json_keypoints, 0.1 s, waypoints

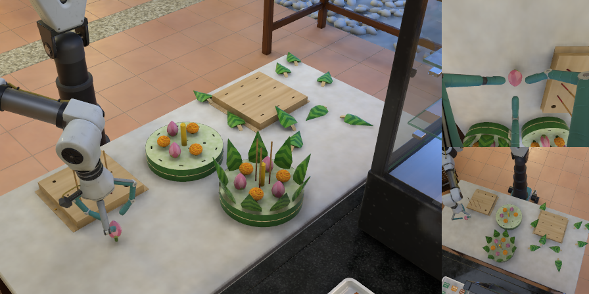R 635 -268 53, -1 17 -98, -87 49 9, 45, tips 0 -29 168, 25 14 168, -25 14 168. Base. Camera 1524 -711 1056, -58 52 -62, 67 74 -1
{"arm": {"points": [635.7, -288.9, 171.6, 663.1, -284.0, 50.5, 607.1, -252.1, 56.4], "thumb": [0.0, -28.8, 167.5], "index": [25.3, 14.1, 167.8], "middle": [-24.7, 14.3, 167.8]}, "base": [0.0, 0.0, 0.000]}

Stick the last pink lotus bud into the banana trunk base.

{"arm": {"points": [635.7, -288.8, 151.7, 663.3, -284.1, 30.5, 607.0, -252.0, 36.4], "thumb": [0.0, -29.3, 168.1], "index": [25.4, 14.1, 167.7], "middle": [-24.8, 14.4, 167.7]}}
